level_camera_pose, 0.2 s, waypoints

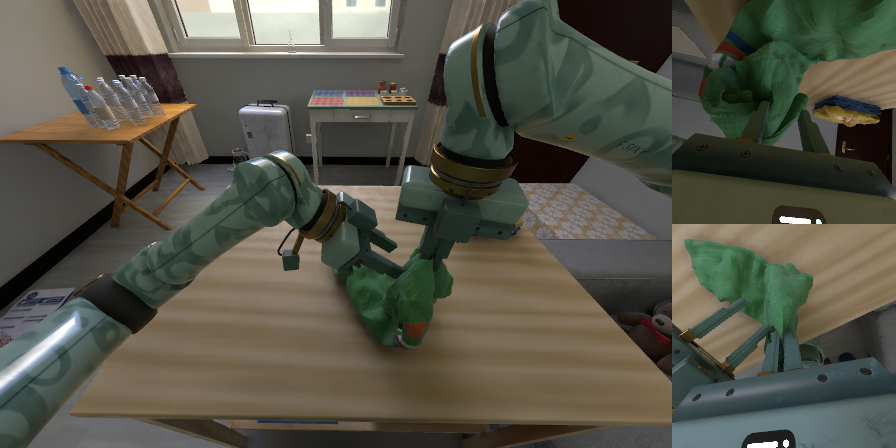R 126 236 196, 0 100 -1, 95 -1 -30, 4. L 88 275 232, 78 62 1, -1 0 100, 42. Base. Head 0 41. Camera 421, 0 66 75, 100 0 0
R532559299500600499595499470004 L522569308578562501499500600042 B500500500 E500500

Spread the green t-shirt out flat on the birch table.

R532559299500600499595499470000 L528572308578562501499499600042 E501498
